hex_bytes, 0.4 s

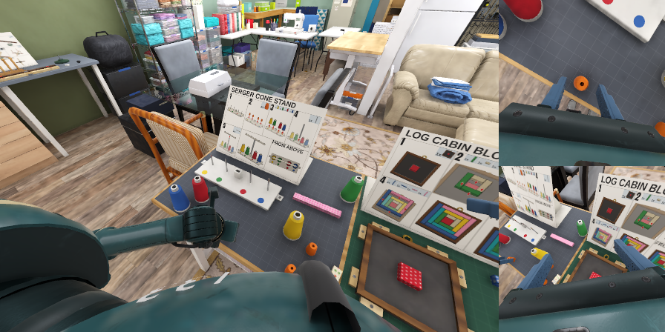R 416 244 171, -10 65 75, 99 0 13, 110. L -78 526 266, 9 91 40, 98 0 -22, 54. Base. Head 18 44. Camera 569, 0 69 72, 100 0 0

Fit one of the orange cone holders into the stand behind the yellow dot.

8008008008008008000007A780291A8057EA800D7B800800800800800
